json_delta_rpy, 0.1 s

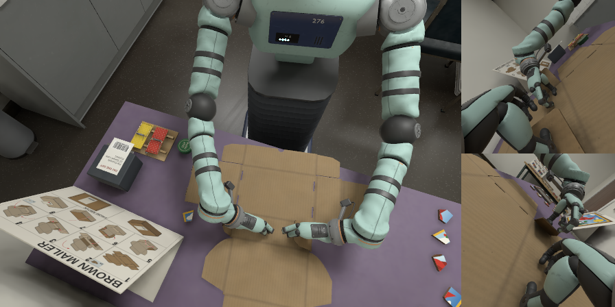R 629 -46 3, 3 13 -99, 21 97 14, 22, tips 13 16 90, 14 63 91, 5 37 62. L 631 53 43, 8 -41 -91, -19 89 -42, 22, tips 14 -15 90, 14 -63 92, 5 -36 63. Base. Camera 760 -57 850, -39 -12 -91, -18 98 -6

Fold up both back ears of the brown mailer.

{"right": {"grip": 0.28}, "left": {"position": {"x": -0.3, "y": -2.5, "z": -7.0}, "grip": 0.26}}
